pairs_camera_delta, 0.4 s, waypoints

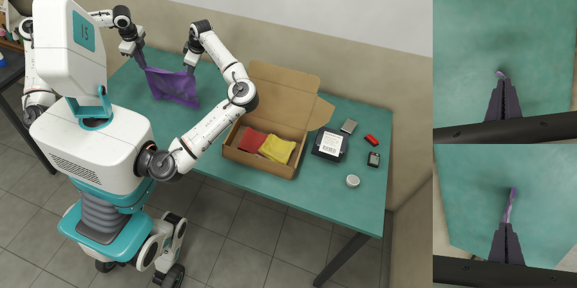R -108 -299 1253, -22 33 92, -33 86 -39, 2. L -322 -347 1317, 7 44 90, 33 -86 39, 3. Base. Camera 1018, 1 -63 -77

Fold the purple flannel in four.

R: position x=-11 y=+31 z=-12 rotation rx=-1.5 ry=-0.5 rz=-0.1 grip=-2 | L: position x=-11 y=+29 z=-12 rotation rx=-1.4 ry=-0.3 rz=+0.2 grip=+1 | base forward=+0 left=+0 turn_left=+0.0
